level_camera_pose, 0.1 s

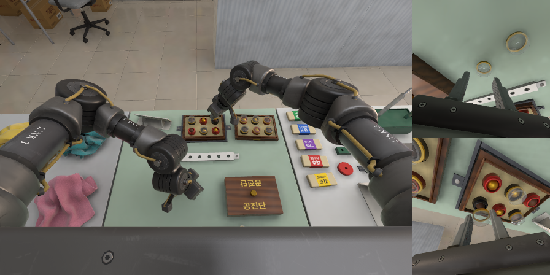R 44 651 526, -21 94 27, -78 1 -63, 34. L -43 671 219, 24 94 24, -71 0 71, 46. Base. Head 0 58. Camera 721, 0 85 53, 100 0 0
R511663381479594527422501437034 L489668305524594524429500571046 B500500500 E500500

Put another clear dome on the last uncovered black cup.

R511665382479594527422501437032 L489670305
